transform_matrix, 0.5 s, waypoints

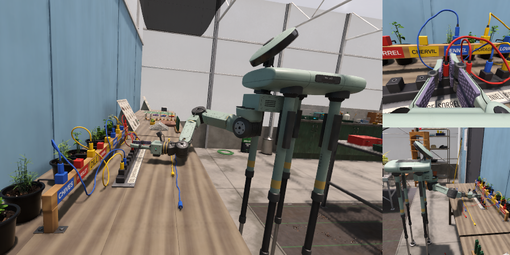R 797 -43 899, 98 -17 0, -17 -98 1, 12. Base. Camera 654 966 1174, -14 -98 -16, -99 13 8
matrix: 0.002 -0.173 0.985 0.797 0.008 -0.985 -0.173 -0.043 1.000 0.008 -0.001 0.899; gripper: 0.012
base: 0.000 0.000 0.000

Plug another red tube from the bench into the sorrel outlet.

matrix: 0.037 -0.172 0.984 0.798 0.003 -0.985 -0.172 -0.044 0.999 0.010 -0.036 0.879; gripper: 0.000
